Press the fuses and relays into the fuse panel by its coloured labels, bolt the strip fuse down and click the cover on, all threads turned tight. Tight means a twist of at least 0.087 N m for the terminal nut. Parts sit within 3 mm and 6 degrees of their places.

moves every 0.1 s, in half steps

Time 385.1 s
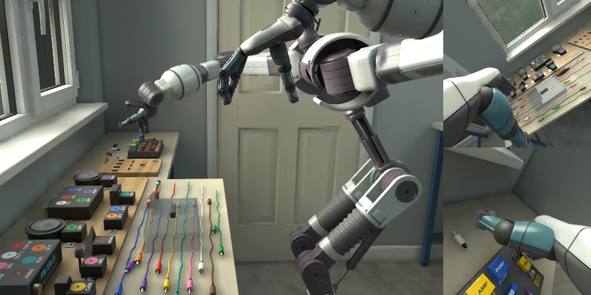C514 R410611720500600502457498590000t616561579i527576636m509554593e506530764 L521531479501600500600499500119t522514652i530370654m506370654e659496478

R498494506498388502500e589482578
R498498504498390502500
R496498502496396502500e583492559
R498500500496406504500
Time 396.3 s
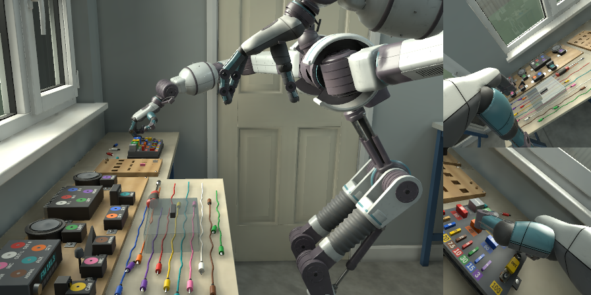C514 R409611720498600499408498462000t616560578i527576636m509554593e532528783 L521530479500600500600500500119t522514652i530370654m506370654e659496478

R496498500498450500500
R504500506498462500500
R515500513498482500500
R517500513498508500500
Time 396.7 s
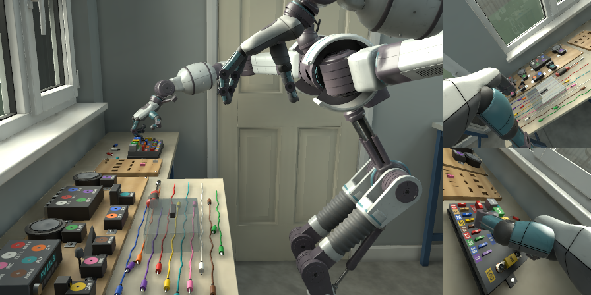C514 R410610722498600497418497443000t616561579i526579637m509554593e532529783 L521530479501600500600499500119t522514652i530370654m506370654e659497478

R514502507500534498500e517482509
R510504501500548498500e508478504
R508506498500550500500
R508506498500552500500
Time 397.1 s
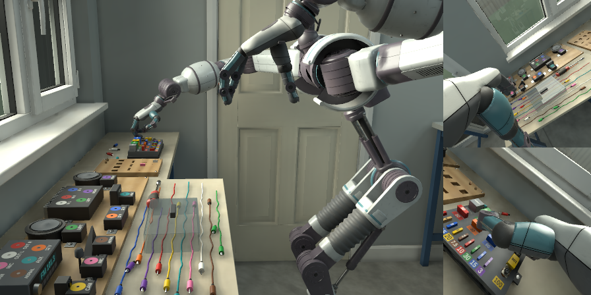C514 R412610721498600497404497473000t616560578i526582637m509554593e534526785 L521531479501600500600499500119t522514652i530370654m506370654e659496478

R508506497502556500500
R506506496502560500500
R506506494502564500500e479504489
R506506494502572500500
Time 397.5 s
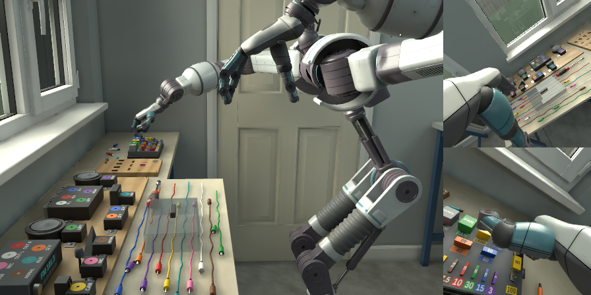C514 R412610720497600499402498518000t616560578i526582637m509554593e532527783 L521530479501600500600499500119t522514652i530370654m506370654e659496478

R505506490502586500500e444506466
R503506488502596498500e425508451
R501506486502606498500e408510434
R499506484504612498500e395512417
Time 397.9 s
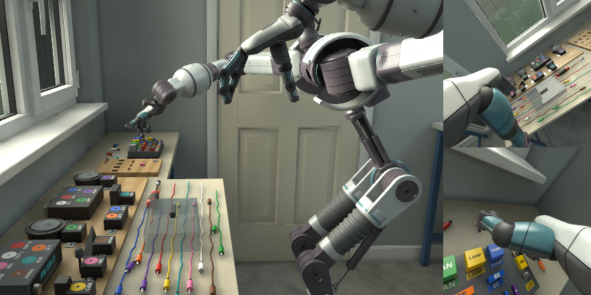C514 R412610719498600499439499579000t616560578i526580637m509554593e518529774 L521530480501600500600499500119t522514652i530370654m506370654e659496478

R497506482506612496500e397520409
R495506482506598496500e413524414
R497504486504558498500e447514445
hold
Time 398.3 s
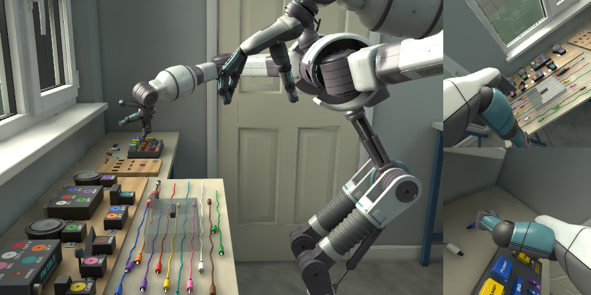C514 R412610717500600502491498600000t616560578i526581637m509554593e502532759 L521531479501600500600499500119t522514652i530370654m506370654e659496478

hold
hold
hold
R498504506
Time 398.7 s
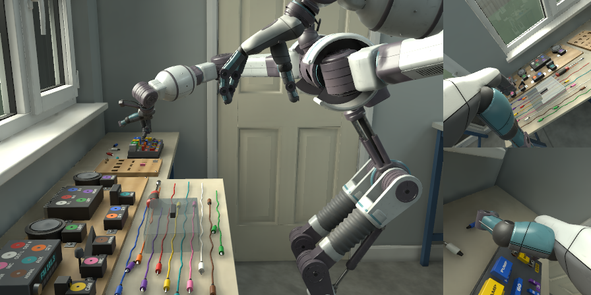C514 R412610717500600502491498600000t616560578i526581637m509554593e501532758 L521530480500600500600500500119t522514652i530370654m506370654e659496478

R497504518500492500500
R495502520500454502500
R493500514500414502500e564480564
R495496510498392502500e582476575
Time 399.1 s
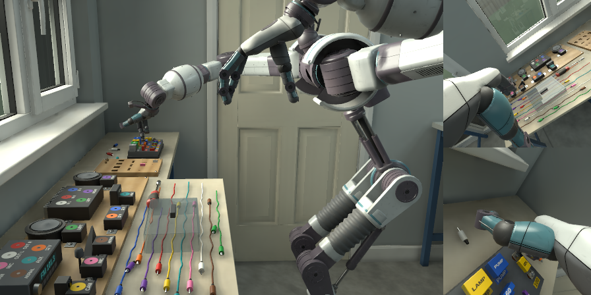C514 R410611720500600503450498587000t616560578i527576636m509554593e508530766 L521530479500600500600500500119t522514652i530370654m506370654e659496478

R496496504498388502500e593484578
R498496502496392504500
R496498502496400504500e583492557
R496498502496412504500e562484540
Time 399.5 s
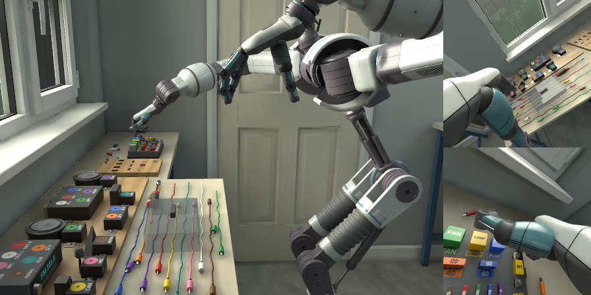C514 R410611721499600501404498527000t616560578i527576636m509554593e525528779 L521530480500600500600500500119t522514652i530370654m506370654e659496478

R496498500496426504500e537480522
R496498500496436502500
R496498500496440502500
R498500502496444500500
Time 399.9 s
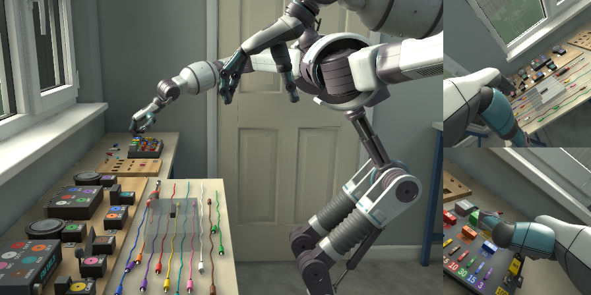C514 R409611720498600499402498479000t616560578i527576636m509554593e531525783 L521530479500600500600500500119t522514652i530370654m506370654e659496478

R498498502498446500500
R496498500498448500500
R496498498498450500500
R506500504498466500500
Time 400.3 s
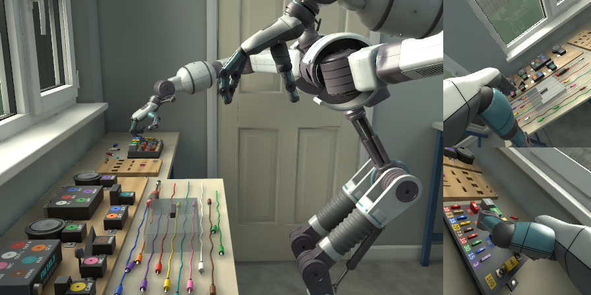C514 R409610720498600498417498445000t616560578i527576636m509554593e530526782 L521530479500600500600500500119t522514652i530370654m506370654e659496478

R515502513498486500500
R517502513498512500500
R514502507500534500500
R510504503500548500500
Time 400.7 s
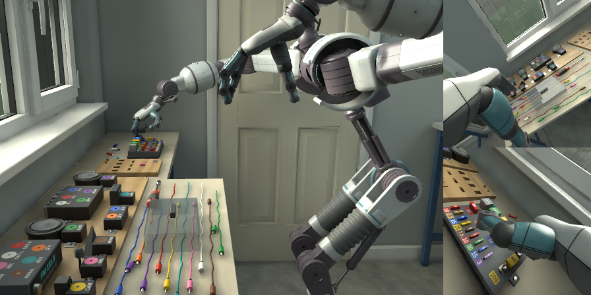C514 R411610721498600498410497456000t616560578i526581637m509554593e533526784 L521530479500600500600500501119t522514652i530370654m506370654e659496478

R508506500500550498500e514510507
R508506498500552498500e510528505
R508506498502560500500e502534500
R506506498502568500500e490530493
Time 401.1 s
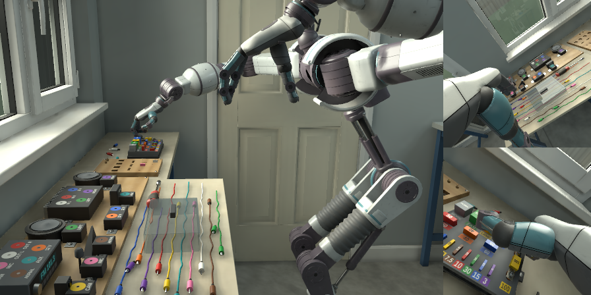C514 R412610721498600498400498496000t616560578i526582637m509554593e534530785 L521530479501600500600499500119t522514652i530370654m506370654e659496478

R506506496502572500500
R506506492502580500500
R505506490502592500500e438514462
R503506488502602500500e417514445
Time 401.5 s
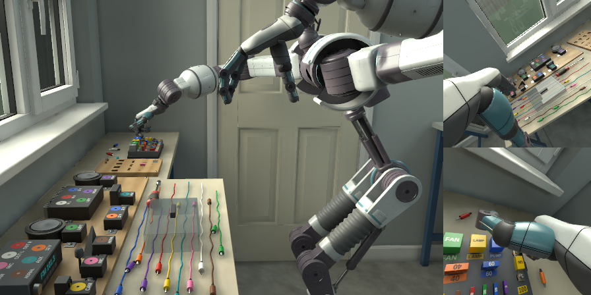C514 R412610720497600499417498555000t616560578i526581637m509554593e526534780 L521530480501600500600499500119t522514652i530370654m506370654e659496478

R501506484504608498500e398516426
R497506482504612496500e395524413
R493506482504612496500e398528405
R493506492506584496500e428520427
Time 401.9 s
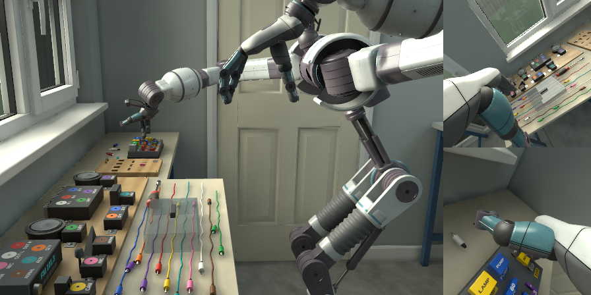C514 R412610718499600500482499598000t616560578i526580636m509554593e507538764 L521530480501600500600499500119t522514652i530370654m506370654e659496478

R496504508506538498500
R495502516504482500500
R495500516500428500500
R495498512500396500500
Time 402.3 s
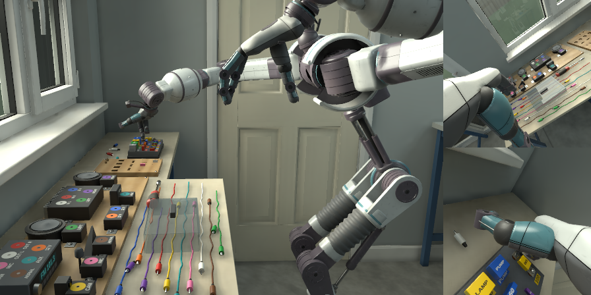C514 R410611720500600502457498590000t616560578i527576636m509554593e508538765 L521530479500600500600500500119t522514652i530370654m506370654e659496478

R496496508498388504500
R496496504498390504500e590484570
R496498502498396504500
R496498500496404504500
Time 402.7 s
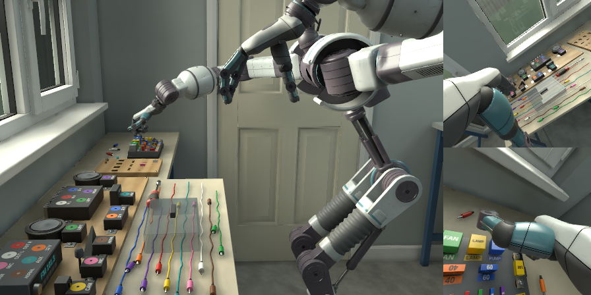C514 R410611721499600502406498533000t616560578i527576636m509554593e525535779 L521530479500600500600500500119t522514652i530370654m506370654e659496478

R498500500494418502500e550488531
R496498500496426502500e531472520
R496498500496430502500e513454511
R496498500496438502500e504454504
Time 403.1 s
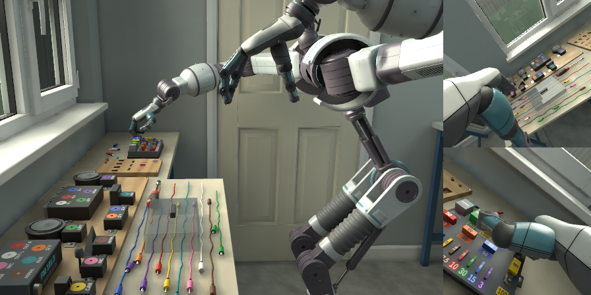C514 R409611720498600499402498479000t616560578i527576636m509554593e532530783 L521530480500600500600500500119t522514652i530370654m506370654e659496478

R496496502496448502500
R496496500498450500500e492492496
R498500500498450498500
R504500504498464500500
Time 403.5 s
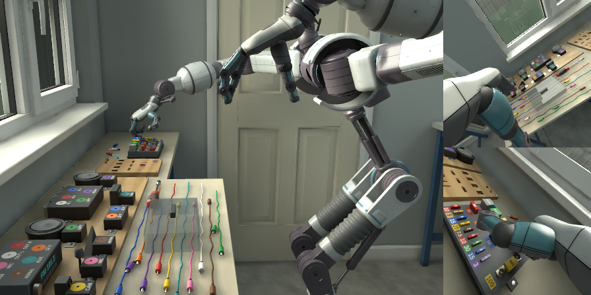C514 R409610720498600498417497445000t616560578i527576636m509554593e530527783 L521530479500600500600500500119t522514652i530370654m506370654e659496478

R515502513
R519502513498512500500
R514502507500536500500
R510504503500548498500e508480504
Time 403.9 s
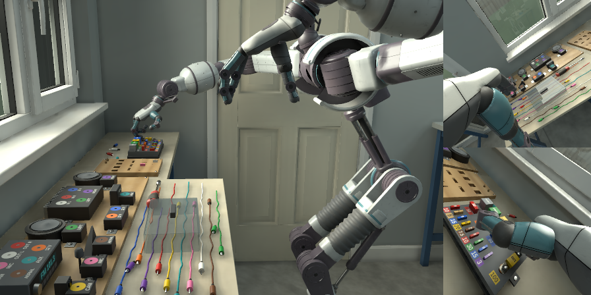C514 R411610721498600498410497456000t616560578i526581637m509554593e533527784 L521530479500600500600500501119t522514652i530370654m506370654e659496478

R508504498500550498500
R506504498500552500500
R508506498500558500500
R508506497502562500500
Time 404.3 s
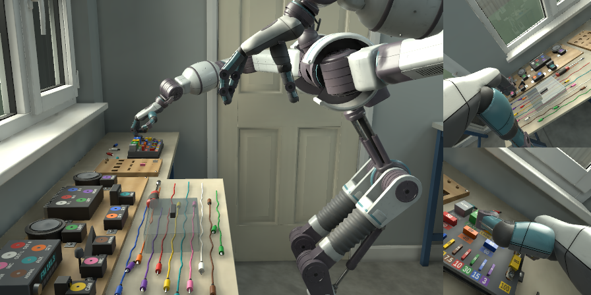C514 R412610721498600498400498495000t616560578i526582637m509554593e533525784 L521530479501600500600499500119t522514652i530370654m506370654e659496478

R506506496502564500500e479504489
R504506494502572500500
R505506490502586500500e438504462
R503506488502598498500e419506447
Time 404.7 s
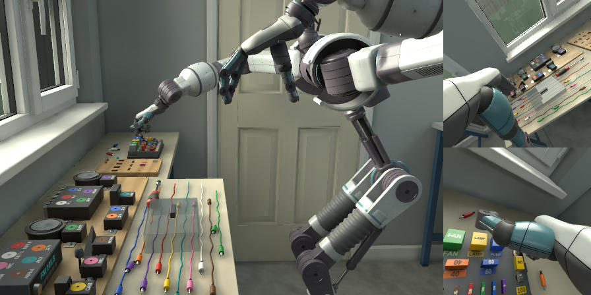C514 R412610720497600499414498550000t616560578i526582637m509554593e526527780 L521530480501600500600499500119t522514652i530370654m506370654e659496478

R501506486504606498500e406510432
R499506484504612498500e395516415
R497506482504614498500e398522407
R495506482504596496500e413522414
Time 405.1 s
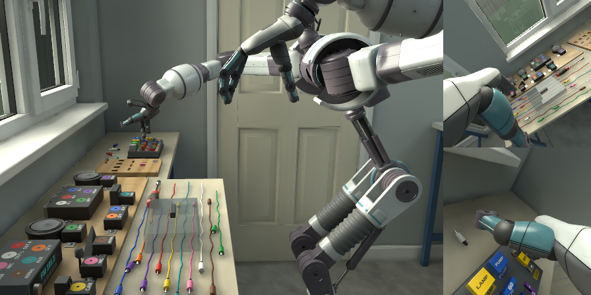C514 R412611718498600501477499597000t616560578i526580637m509554593e507530765 L521530480501600500600499500119t522514652i530370654m506370654e659496478

R497506486504552496500
R500504492504516498500
hold
R502506494
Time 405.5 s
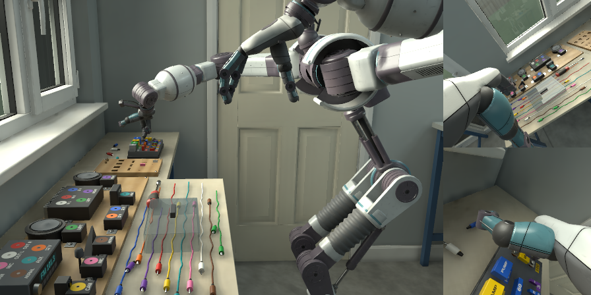C514 R411610717500600502491498600000t616561579i526581637m509554593e501531758 L521530480500600500600500500119t522514652i530370654m506370654e659496478

hold
R500506498
R499504510
R497504518500484500500
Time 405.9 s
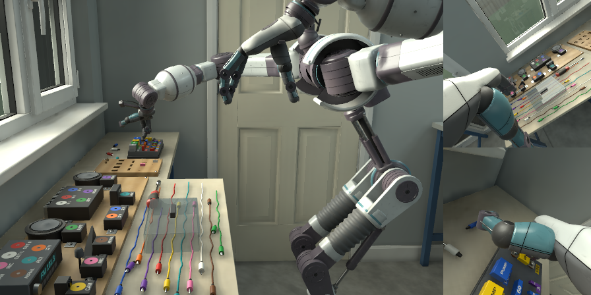C514 R411611718500600503490497599000t616560578i527577636m509554593e501531759 L521530479500600500600500501119t522514652i530370654m506370654e659496478

R495502518498440502500e547484549
R493498512498404502500e572476571
R496494508498390502500e589482580
R498498504498390504500e592490574
